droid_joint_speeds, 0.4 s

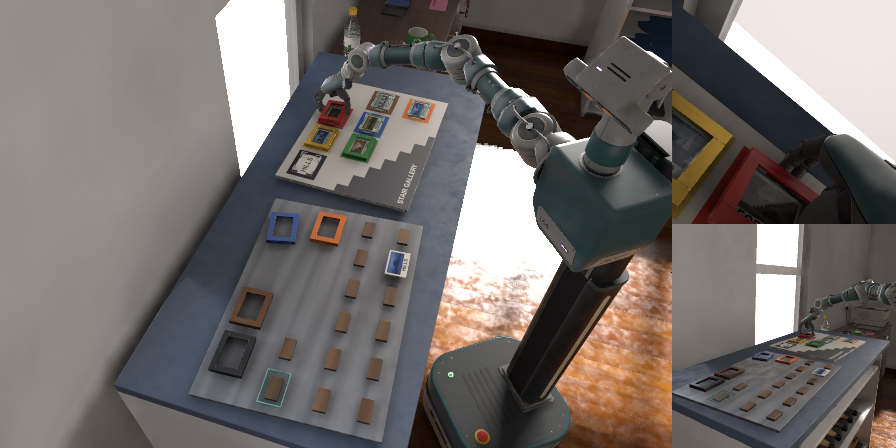R joints 52 92 -83 45 120 -39 -17, 314 -806 40, -11 2 -99, 78 -62 -10, 71, tips 15 7 124, 23 92 125, 6 92 125, -10 43 56, -22 42 50. Torso joints 714. Base. Camera 792 577 1144, -22 -62 -75, -95 32 1

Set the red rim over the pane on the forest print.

[-0.06, 0.05, -0.09, 0.05, 0.35, 0.13, -0.18, 0.42, 0.000, 0.000, 0.000, 0.000, 0.000, 0.000, 0.000, 0.000, 0.000, 0.000, 0.000, 0.000, 0.000, 0.000, 0.000, 0.000, 0.000, 0.000, 0.000]
